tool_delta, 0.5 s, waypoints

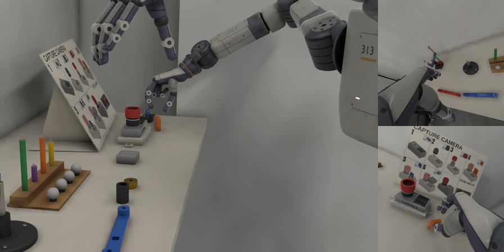R -83 367 1530, -20 94 -28, -98 -17 13, 31, tips 15 24 125, 24 71 126, 6 70 125, -10 40 66, -21 39 59. L -77 101 757, 0 100 0, 90 0 44, 96, tips 15 12 123, 21 -106 124, 4 -106 125, -13 -107 122, -28 -104 102. Camera 447, 1 27 96, 100 -4 0

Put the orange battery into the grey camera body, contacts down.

R502502501527473447490t500506499i500495499m500495499r500500500l499500500 L500500500
